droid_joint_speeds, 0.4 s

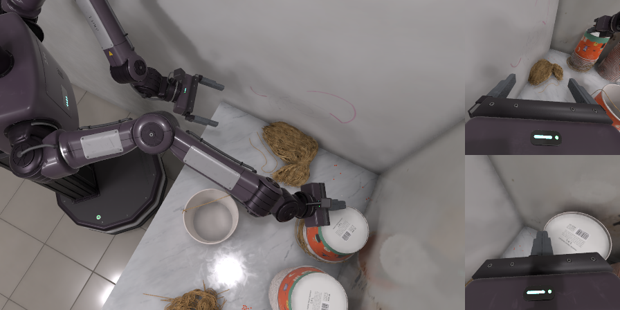R joints 102 4 115 53 37 -19 46, 777 -534 233, 83 -17 -53, -23 -97 -5, 0. L joints 136 -12 -129 108 -35 -36 5, 540 -146 244, 82 -40 -41, -43 -90 3, 110. Torso joints 649. Camera 439 -617 1262, 9 29 -95, 95 -30 0

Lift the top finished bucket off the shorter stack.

[0.01, 0.05, -0.05, -0.02, 0.14, -0.10, -0.12, 1.00, 0.00, 0.00, 0.00, 0.00, 0.00, 0.00, 0.00, 0.00, 0.000]
